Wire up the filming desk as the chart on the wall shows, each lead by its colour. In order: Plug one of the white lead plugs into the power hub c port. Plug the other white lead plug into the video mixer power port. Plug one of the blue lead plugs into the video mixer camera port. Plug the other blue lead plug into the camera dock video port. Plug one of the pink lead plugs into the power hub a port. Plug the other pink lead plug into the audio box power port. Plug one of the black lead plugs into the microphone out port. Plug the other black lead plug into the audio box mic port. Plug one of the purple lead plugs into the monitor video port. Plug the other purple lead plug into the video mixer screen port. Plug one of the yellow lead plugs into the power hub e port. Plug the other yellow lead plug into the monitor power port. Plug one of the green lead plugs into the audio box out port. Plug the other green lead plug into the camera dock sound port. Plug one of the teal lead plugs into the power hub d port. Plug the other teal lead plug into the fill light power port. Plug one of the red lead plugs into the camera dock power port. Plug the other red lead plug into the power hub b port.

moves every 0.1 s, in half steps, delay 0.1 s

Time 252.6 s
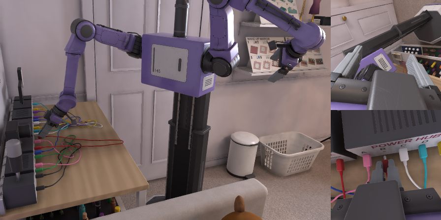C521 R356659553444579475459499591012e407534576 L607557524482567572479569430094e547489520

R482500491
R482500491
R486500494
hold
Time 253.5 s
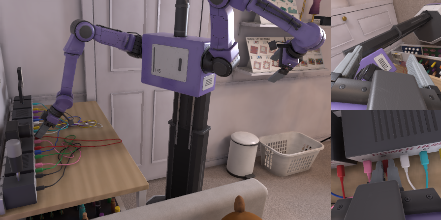C521 R353659552445579475459500591012e406535577 L607557524482567572479569430094e547489519

R474504488499502503500
R470506486
hold
R479506490
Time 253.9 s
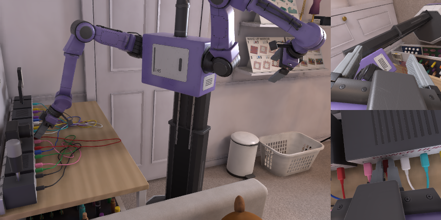C521 R352659552445579475459500591012e406536576 L608558524482567572479568430094e547489520

R488502495
R498500501
R501498502
hold
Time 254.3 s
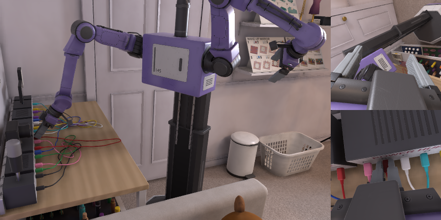C521 R352659552444579475459500591012e406536576 L608558524482567572479568430094e547489519

hold
R500498500500498500500
hold
hold
